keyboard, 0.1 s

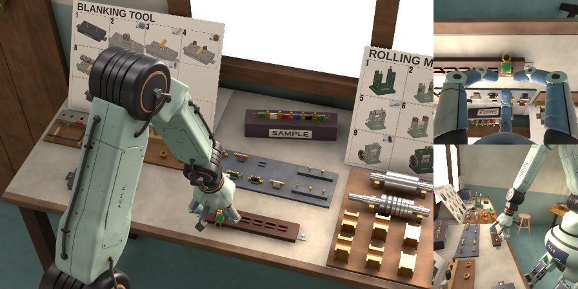R -57 1325 1042, 10 96 26, -67 -13 73, 29, tips 0 -23 133, 19 12 132, -20 11 132. Camera 2171, -4 73 69, 100 5 0

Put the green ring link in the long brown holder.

> f3 k1
